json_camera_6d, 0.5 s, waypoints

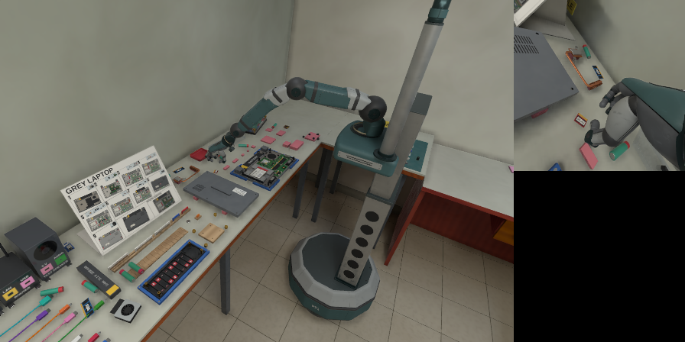R -221 -44 1552, -6 81 58, -98 -15 12, 18, tips 17 23 107, 17 69 107, 6 44 74. Base. Camera 1737, 5 -81 -58
{"arm": {"position": [-0.221, -0.044, 1.552], "rotation": [-0.184, 0.561, -0.807, -0.981, -0.151, 0.118], "gripper": 0.018, "thumb": [0.017, 0.023, 0.107], "index": [0.017, 0.069, 0.107], "middle": [0.006, 0.044, 0.074]}, "base": [0.000, 0.000, 0.000]}

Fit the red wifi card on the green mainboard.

{"arm": {"position": [-0.224, -0.015, 1.565], "rotation": [-0.175, 0.563, -0.808, -0.983, -0.147, 0.111], "gripper": 0.017, "thumb": [0.017, 0.024, 0.107], "index": [0.017, 0.070, 0.108], "middle": [0.006, 0.044, 0.075]}, "base": [0.000, 0.000, 0.000]}
